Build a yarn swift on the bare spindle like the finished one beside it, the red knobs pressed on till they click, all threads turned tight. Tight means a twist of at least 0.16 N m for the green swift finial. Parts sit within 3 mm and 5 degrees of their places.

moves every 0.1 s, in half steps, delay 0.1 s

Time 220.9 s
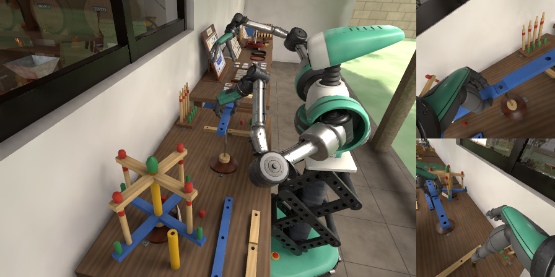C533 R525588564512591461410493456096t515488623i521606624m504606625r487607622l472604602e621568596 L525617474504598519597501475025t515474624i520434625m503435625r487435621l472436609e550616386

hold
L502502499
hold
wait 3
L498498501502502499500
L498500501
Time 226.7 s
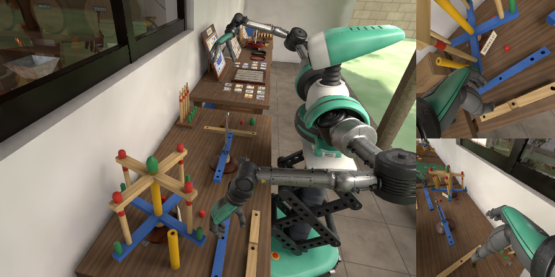C533 R525588564512591461410493456096t515488623i521606624m504606625r487607622l472604602e621568596 L524664367529595494594470484047t515484624i521423625m504422626r487422622l473420609e613587352

L468570456509504544500
L477552470507502534500
L486530485
hold
hold
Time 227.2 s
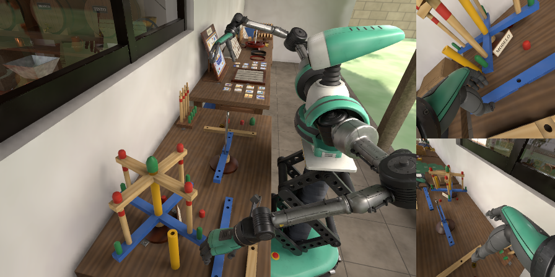C533 R525588564512591461410493456096t515488623i521606624m504606625r487607622l472604602e621568596 L517678358501600500598499481047t515484624i521423625m504422626r487422622l473420609e614591352

hold
hold
L500500500501500502500
L501512502
L503534501498500501500
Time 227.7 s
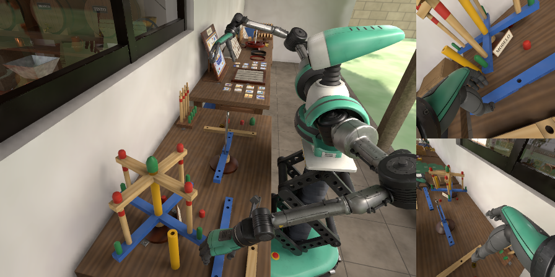C533 R525588564512591461410493456096t515488623i521606624m504606625r487607622l472604602e621568596 L517678358500600501598500481047t515484624i521423625m504422626r487422622l473420609e614591352

L500548500498500501500t500498500m500501500r500504500l500504500
L500552500t501491499i500504500m500503499
L500538500t500497500i500502500m500503500r500502500l500501500
L502518499t500494499i500503499m500503499r500501500l500501500
Lt501484497i500509499m500506499
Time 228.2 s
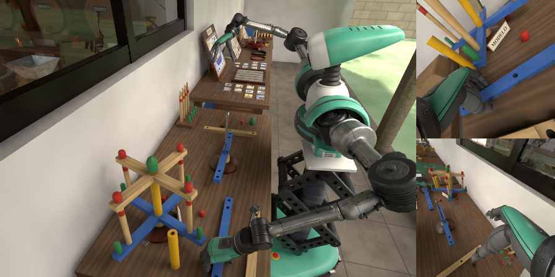C533 R525588564512591461410493456096t515488623i521606624m504606625r487607622l472604602e621568596 L517689358500600500598500481039t515479624i521426625m504425625r487425622l473423609e610593351

Lt500498500i500502500m500501500
Lt501492499i500505500m500503500r500506500l500506500
Lt501486496i500509498m500504499
Lt502475491i500514496m500507498
Lr501505499
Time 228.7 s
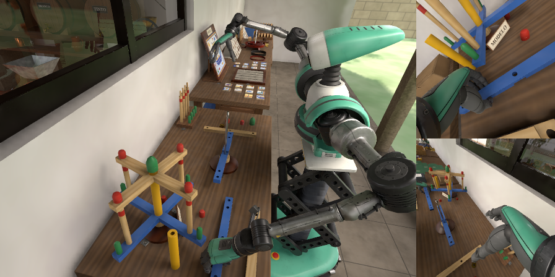C533 R525588564512591461410493456096t515488623i521606624m504606625r487607622l472604602e621568596 L517689358500600500598500481026t516471623i521430625m504429625r487429622l473429609e610593351

L500490500t502476491i499516496m501508498l500503500
L500474500l500503500
L500460500t502476491m500508498l500503500
L500454500
L500462500
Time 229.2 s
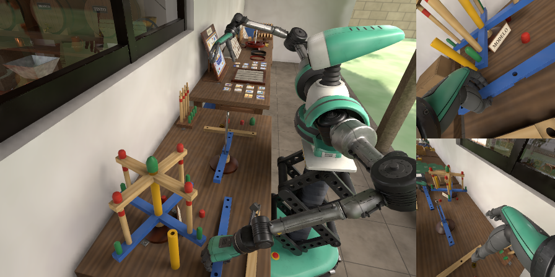C533 R525588564512591461410493456096t515488623i521606624m504606625r487607622l472604602e621568596 L517683358500600500598500481025t516470623i521431625m504430624r488431622l473432609e613591351

hold
hold
hold
L499472503503508501500
L499444506504518500500
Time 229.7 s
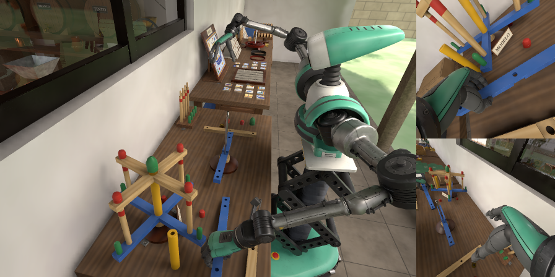C533 R525588564512591461410493456096t515488623i521606624m504606625r487607622l472604602e621568596 L517680358500600500598500481025t516470623i520431625m503431624r488431621l473432609e615591352

L499414506505526497500i500516495r500503499l500502500
L497398507507532496500
L497388507508534495500
L495386508508536495500
L495384508508536495500
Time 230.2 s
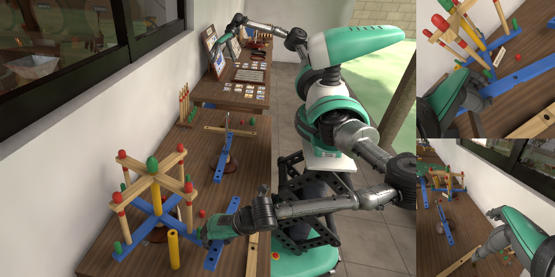C533 R525588564512591461410493456096t515488623i521606624m504606625r487607622l472604602e621568596 L517656360503600504590499456025t517470623i520431625m503431624r488432621l473433609e617592352

L495384508508536495500
L496384509507536493500t500475490m501506499
L495386510506536491500
L495390515505536492500
L493396523505538492500
